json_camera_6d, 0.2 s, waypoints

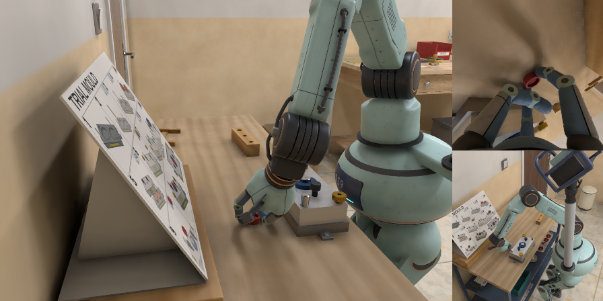R 63 143 781, -22 64 73, -38 -75 54, 35, tips 0 29 102, 23 12 150, -20 10 150. Base. Camera 428, 0 -93 -36
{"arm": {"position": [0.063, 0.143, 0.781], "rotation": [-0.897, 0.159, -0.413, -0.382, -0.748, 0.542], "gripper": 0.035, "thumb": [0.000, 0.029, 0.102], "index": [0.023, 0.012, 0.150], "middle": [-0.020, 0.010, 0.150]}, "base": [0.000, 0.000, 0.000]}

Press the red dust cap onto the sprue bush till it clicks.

{"arm": {"position": [0.063, 0.137, 0.780], "rotation": [-0.896, 0.158, -0.414, -0.410, -0.654, 0.636], "gripper": 0.020, "thumb": [0.000, 0.029, 0.102], "index": [0.017, 0.010, 0.149], "middle": [-0.015, 0.009, 0.149]}, "base": [0.000, 0.000, 0.000]}
